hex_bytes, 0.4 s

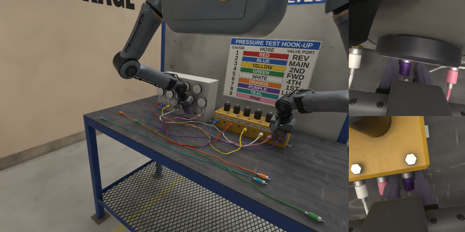R 531 433 852, 21 94 27, 79 0 -62, 28. L 110 432 1184, 32 85 42, 79 0 -61, 28. Base. Camera 492, 2 37 93, 100 -5 0

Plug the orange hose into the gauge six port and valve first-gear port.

7E0806760800800800B358057E0760800800800B367FA7FF801
